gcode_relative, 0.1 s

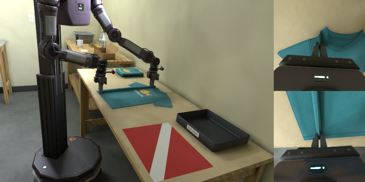R 232 61 815, 0 0 -100, 67 -74 0, 6. L 546 347 815, 0 0 -100, 68 -74 0, 5. Base. Camera 755 -1163 1346, -20 91 -36, 97 24 9

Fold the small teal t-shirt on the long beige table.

T1 G91 G1 X0.0 Y0.0 Z0.0 A0.0 B0.0 C0.0 S6.8
T2 G91 G1 X0.0 Y-0.3 Z0.2 A0.0 B0.0 C0.0 S6.3
